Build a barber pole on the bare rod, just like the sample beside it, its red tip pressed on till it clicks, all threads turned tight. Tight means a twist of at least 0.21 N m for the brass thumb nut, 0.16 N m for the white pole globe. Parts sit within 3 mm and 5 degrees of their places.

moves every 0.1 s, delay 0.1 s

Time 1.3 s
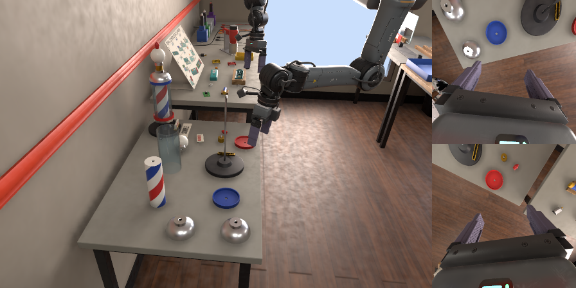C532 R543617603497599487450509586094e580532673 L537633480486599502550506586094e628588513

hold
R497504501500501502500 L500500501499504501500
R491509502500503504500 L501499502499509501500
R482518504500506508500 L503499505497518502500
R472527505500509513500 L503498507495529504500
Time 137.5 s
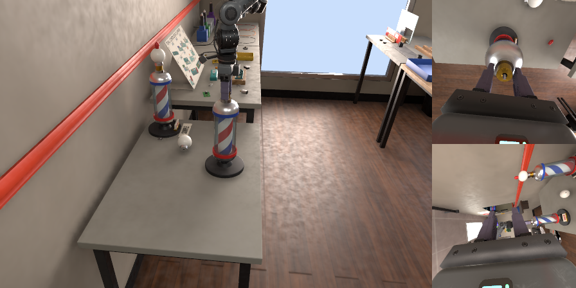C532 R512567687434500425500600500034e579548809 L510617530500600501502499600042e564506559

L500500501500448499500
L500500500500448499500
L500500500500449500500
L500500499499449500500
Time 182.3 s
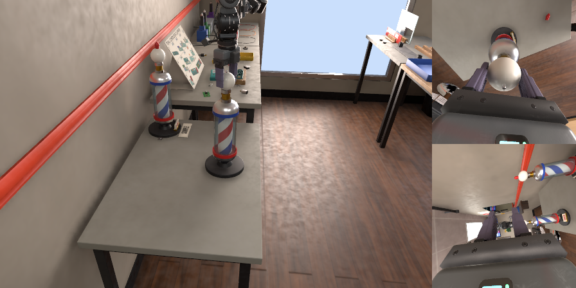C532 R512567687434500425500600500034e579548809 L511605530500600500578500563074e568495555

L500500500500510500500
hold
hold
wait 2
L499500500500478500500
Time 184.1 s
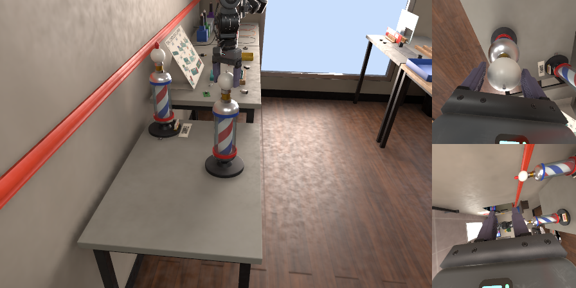C532 R512567687434500425500600500034e579548809 L510605530500600500407500537075e569497556

L500500500500447500500
L500500500500448500500
L500500500500448500500e500499500
L500500500500448500500
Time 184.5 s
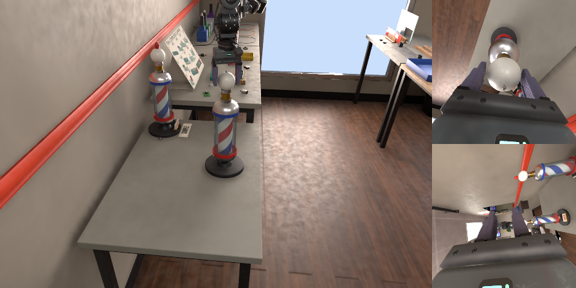C532 R512567687434500425500600500034e579548809 L510605530500600500409500459075e569498556

L500499500500448500500
L501500500500447499500
L500500500500447500500
L500500500500448500500
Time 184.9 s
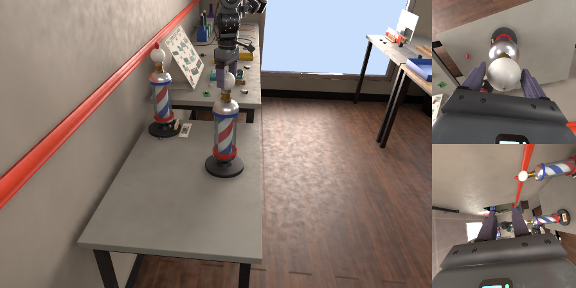C532 R512568687434500425500600500034e579548809 L510605530500600500467500406075e569499556

L500500500500448500500
L499500500500447500500
L500500500500447500500
L500500500500448500500
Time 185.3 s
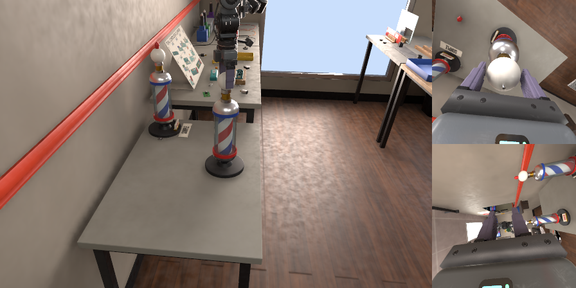C532 R512567687434500425500600500034e579548809 L510605530500600500545500411075e570500556

L501500500500448500487
L500500500500448500500e500499500
L500500500500455500500
L499499500500492500500
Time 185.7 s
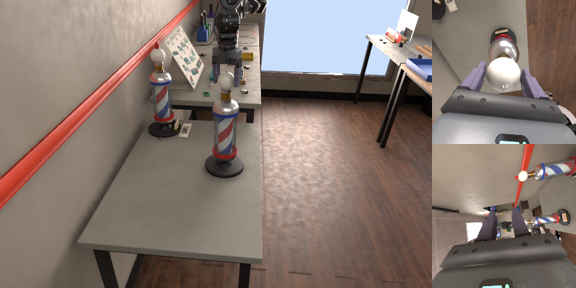C532 R512568687434500425500600500034e579548809 L510605530500600500595500469071e570501556

L500500500500532500500
L500500500500550500500
L500500500500553500500
L501500500500553500500
